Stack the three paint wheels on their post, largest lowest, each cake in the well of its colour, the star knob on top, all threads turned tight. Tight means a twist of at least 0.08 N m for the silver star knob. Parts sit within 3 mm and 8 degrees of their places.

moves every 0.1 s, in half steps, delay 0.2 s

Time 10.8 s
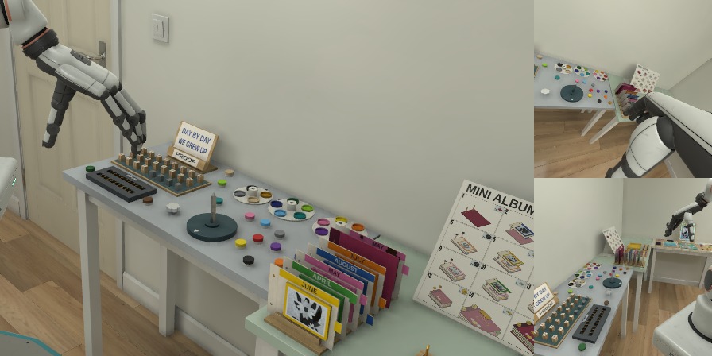C524 R428608525500600500599500516136t521485675i530648677m506649678r482650673l460647646e320533584

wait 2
Ri501500500m501500500r500485502l500497502
Ri503500500m502500500r501441491l502469509
Rm503500500r502417458l509424494
Ri502501500r503433425l510416453
Rr502472437l506450436
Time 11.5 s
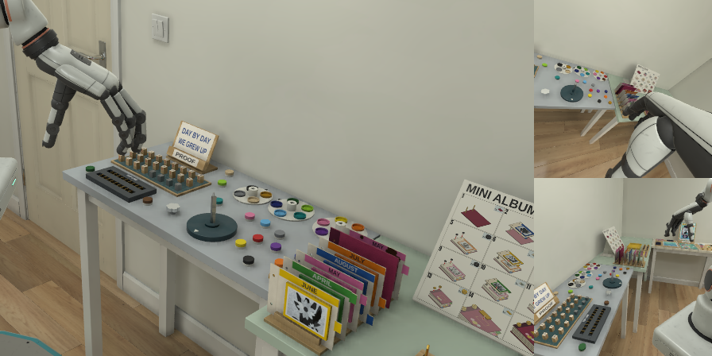C524 R428608525500600500599500516136t521485675i532648677m507649678r483603669l462623654e320533584

Rl501488454
Rl500502481
Rr500500497
Rl501501496 B503498500
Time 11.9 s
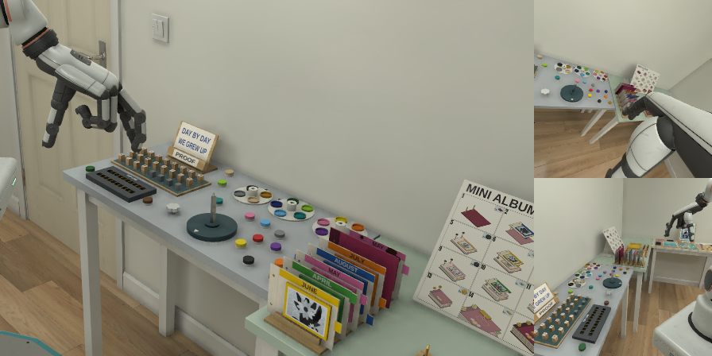C524 R428608525500600500599500516136t521484675i533648677m509649678r485557596l469554590e320533584

B509492500
R502500500 B519483500
B528475500
B535468500
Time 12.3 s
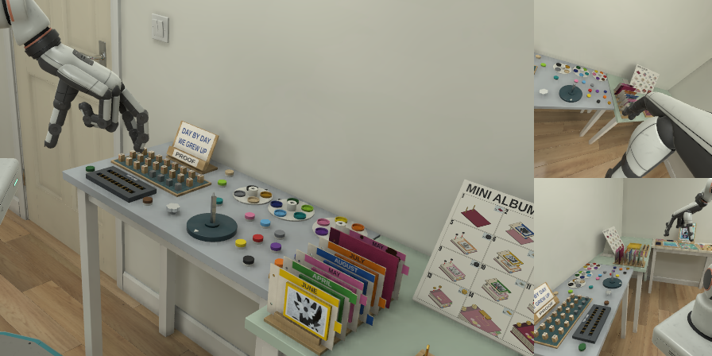C524 R430608524501600500599499516136t521484675i533648677m509649678r485557593l470555585e322533583

B541463501
B544461501
B547459500
B547459500
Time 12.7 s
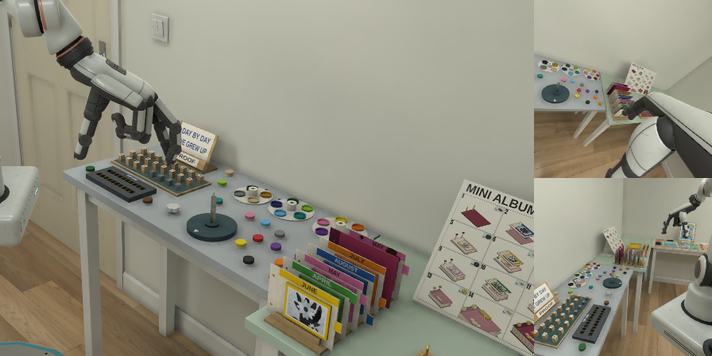C524 R449608512500600500599500517136t521484675i533648677m509649678r486557593l470555585e339533572

B546460500
B542463500
B536468501
B529474501
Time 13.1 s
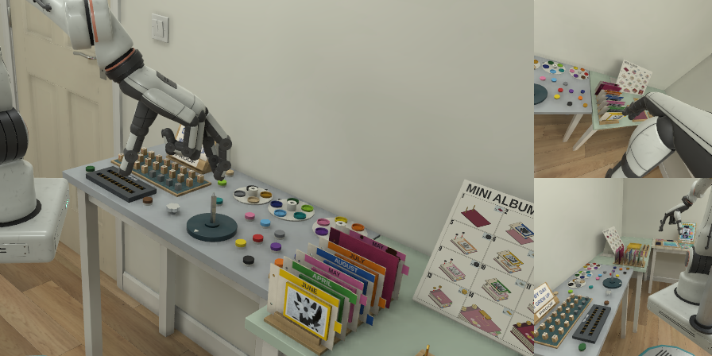C524 R473608498500600500599500517136t521484675i533648677m509649678r486557593l470555585e362533558

B520481500
B512489500
hold
hold
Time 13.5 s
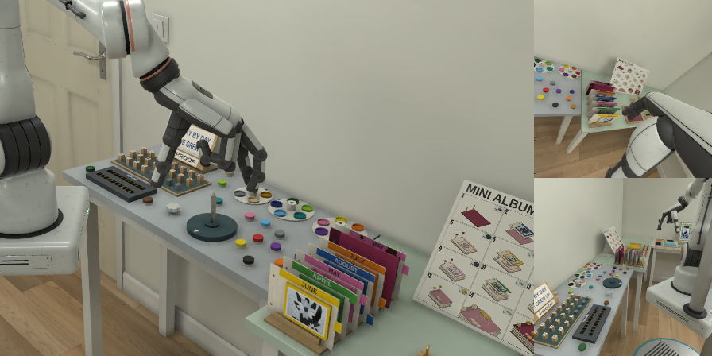C524 R486608490500600501599500517136t521484675i533648677m509649678r486557593l470555585e377533548

hold
hold
hold
R500500500
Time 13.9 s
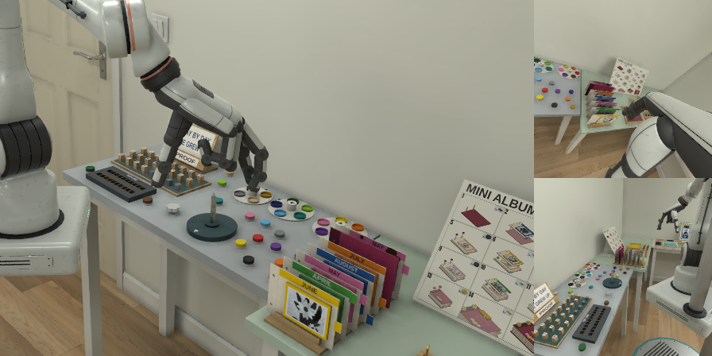C524 R486608490500600500599500517136t521484675i533648677m509649678r486557593l470555585e378533548

R500508500e500508500
R500520500e500520500
R498532502e500534500
R498540502e500540500
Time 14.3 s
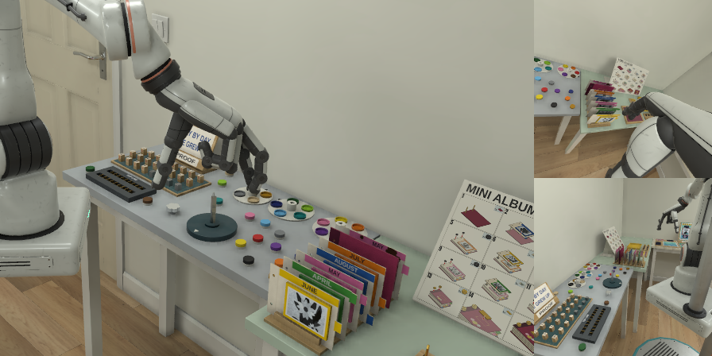C524 R486609490500600500599500517136t521484675i533648677m509649678r486557593l470555585e378533548

R500548500e500540500
R500548500e502540498
R500542500e500540500
R500536500e500540500
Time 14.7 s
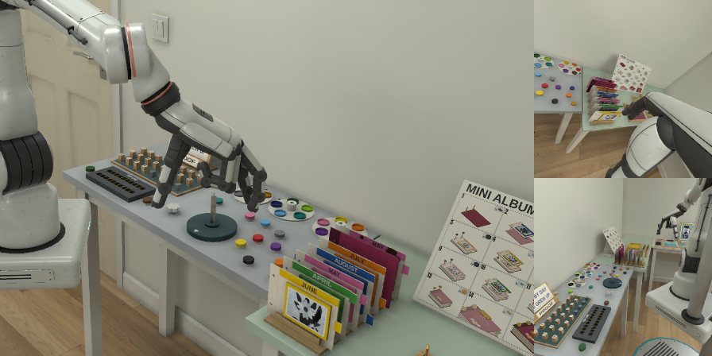C524 R486619490500600500599500517136t521484675i533648677m509649678r486557593l470555585e378541548

R500538500e500540500
R498542500e500540500
R498538500e500540500
R500536500e500540500
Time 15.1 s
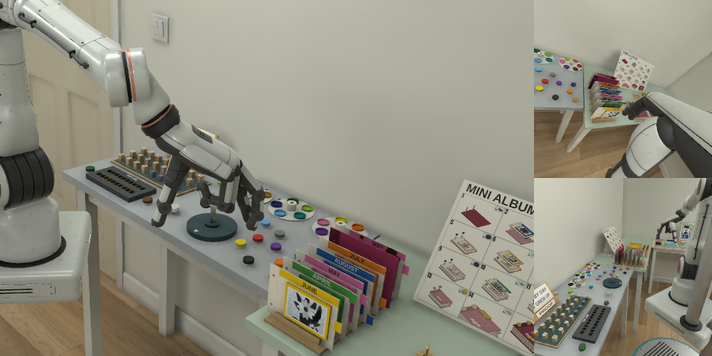C524 R486628490500600500599500517136t521484675i533648677m509649678r486557593l470555585e379550547

R500538500e500540500
R500542500e500540500
R500540500e500540500
R500536502e500540500
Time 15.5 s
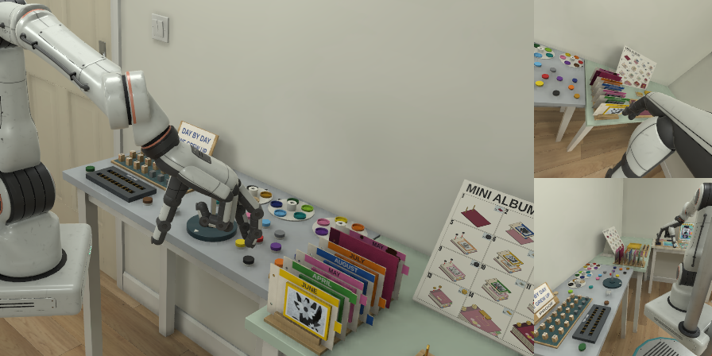C524 R486637490500600500599500517136t521484675i533648677m509649678r486557593l470555585e379559547

R500536502e500540500
R498538500e500540500
R498538500e500540500
R500534500e500540500
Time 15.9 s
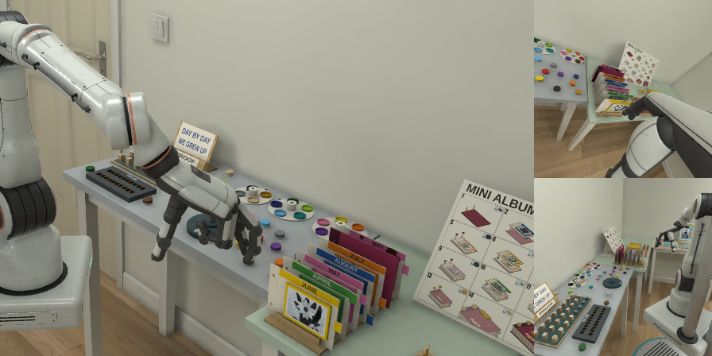C524 R486646490500600500599500517136t521484675i533648677m509649678r486557593l470555585e379568547

R500526500e500540500
R500516500e500528500
hold
hold
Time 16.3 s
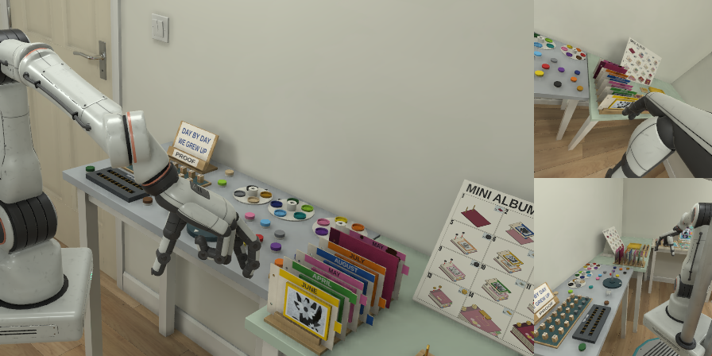C524 R486653490500600500599500517136t521484675i533648677m509649678r486557593l470555585e378577548

hold
hold
hold
R507484514t500504501i501496501m500496500
R520468531t500509502i501490501m500491500
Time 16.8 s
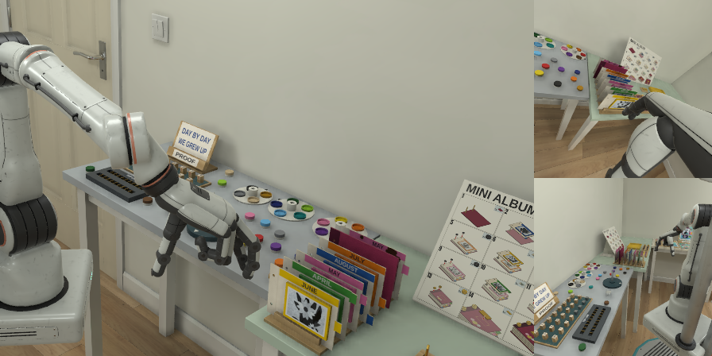C524 R486653490500600500599500517136t521484675i533648677m509649678r486557593l470555585e378578548

R537470556500502500500t500511501i500490500m500488500
R551482577500504500500t500513500i500493499m500488500
R557496589500504500500t500510500i500492499m500488500
R560504591500504498500t500511500i500490500m500488500
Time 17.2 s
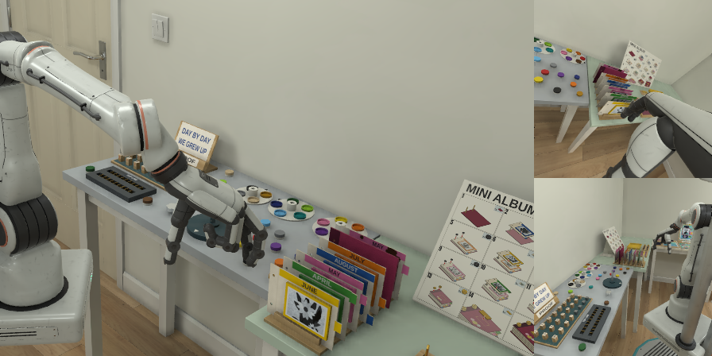C524 R491648496500600500599500516124t522493677i534637679m509640678r486557593l470555585e377578548

R557512589t500512500i500489500m500488500
R558516591500502498500t500510500i500489500m500488500
R560516591500504498500t500510500i500489500m500488500
R559516589502504496500t500509500i500489500m500488500
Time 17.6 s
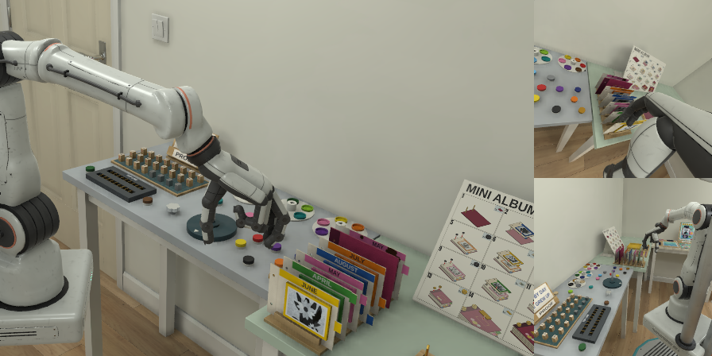C524 R503649516499600500599501513095t522508677i534625678m509624678r486557593l470555585e377578546

R560516591502504496500t500509500i500488500m500488500
R558518591t500509500i500488500m500488500
R560518591502502498500t500510500i500489500m500495500
R559516589502504498500t500510500i500494500m500495500
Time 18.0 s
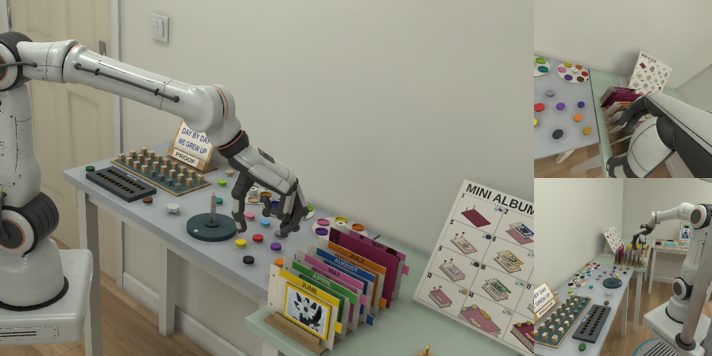C524 R516652536499600499599501510067t522521677i534610678m509608678r486557593l470555585e383578544

R559516589t500501499
R557516589502504496500t501510498i499493498m500492498r500501497l501501497
R559518589t500503500i500499500m500499500r500501500l501500500
R559516589502502498500t500506499i500497499m500498499r501500500l500500499
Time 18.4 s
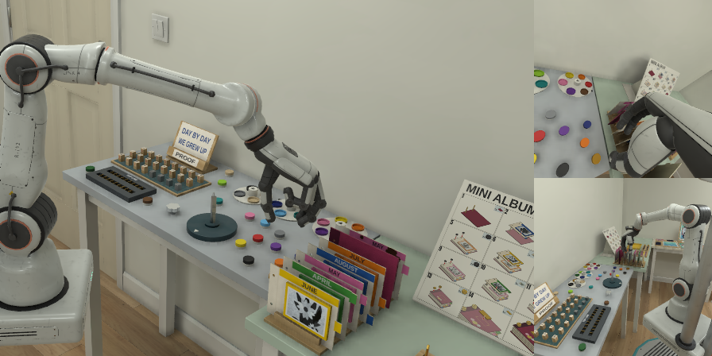C524 R529656556499600499600501508048t522531677i534600678m509600678r486557593l470555585e395579544

R557516589502504498500t499498501i501503501m500503501r500500502l500499501
R560516591t499499501
R557516587500504498500
R557518587
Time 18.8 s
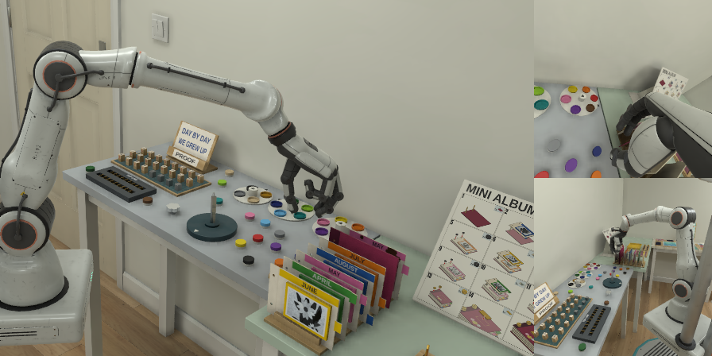C524 R542660576499600500600501505039t522536676i533596677m509597677r486557593l470555584e409582549

R557522587502504498500
R557526587
R555536581502502496500
R553546577500504496500
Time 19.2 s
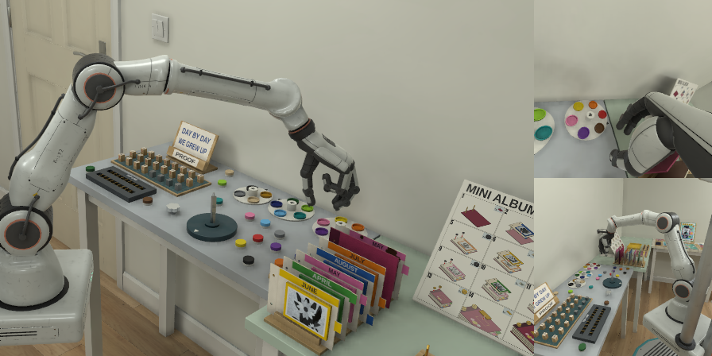C524 R555664596499600500600501502043t521534677i534598678m509599678r486557594l470555584e425589557

R544560565
R535570554502502498500
R522568529
R509554511
